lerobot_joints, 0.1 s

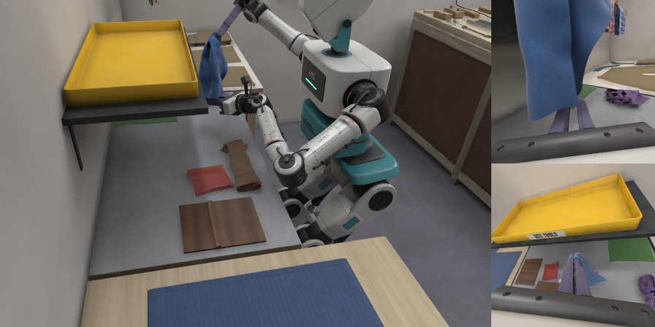R joints 123 45 -61 111 -84 98 -99, 439 -140 389, 68 27 -69, -1 -93 -38, 3. L joints 62 17 -77 115 5 -49 61, 495 -170 137, 65 -74 -18, -75 -66 0, 16. Torso joints 212. Base. Camera 657 1172 756, -19 -80 -56, -97 22 1
{"right_j1.pos": 122.5, "right_j2.pos": 45.3, "right_j3.pos": -61.5, "right_j4.pos": 110.9, "right_j5.pos": -84.0, "right_j6.pos": 97.5, "right_j7.pos": -99.1, "right_grip.pos": 2, "left_j1.pos": 61.7, "left_j2.pos": 17.4, "left_j3.pos": -76.8, "left_j4.pos": 115.0, "left_j5.pos": 4.7, "left_j6.pos": -48.8, "left_j7.pos": 60.6, "left_grip.pos": 12, "t1.pos": 211.7, "forward.pos": 0.0, "left.pos": 0.0, "turn_left.pos": 0.0}

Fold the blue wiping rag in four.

{"right_j1.pos": 122.5, "right_j2.pos": 45.4, "right_j3.pos": -61.5, "right_j4.pos": 110.9, "right_j5.pos": -84.0, "right_j6.pos": 97.5, "right_j7.pos": -99.1, "right_grip.pos": 1, "left_j1.pos": 61.7, "left_j2.pos": 17.4, "left_j3.pos": -76.8, "left_j4.pos": 115.0, "left_j5.pos": 4.6, "left_j6.pos": -48.8, "left_j7.pos": 60.6, "left_grip.pos": 10, "t1.pos": 211.7, "forward.pos": 0.0, "left.pos": 0.0, "turn_left.pos": 0.0}
